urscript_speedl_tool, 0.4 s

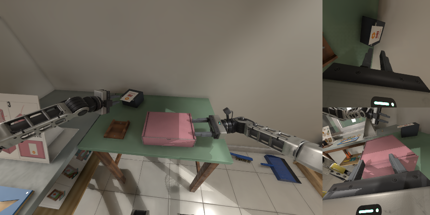R 171 423 337, -99 13 6, 6 0 100, 70. L -249 361 485, 34 45 83, 15 -90 42, 22. Base. Head 4 41. Camera 505, 0 66 75, 100 0 0

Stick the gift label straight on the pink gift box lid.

speedl(in_tool([0.000, 0.000, 0.000, 0.00, 0.00, 0.00]), a=5) # right
rq_move(92) # right
speedl(in_tool([0.037, -0.044, 0.085, -0.02, 0.03, 0.02]), a=5) # left
rq_move(203) # left
set_base([0.000, 0.000, 0.000])
set_head([0.00, 0.00])
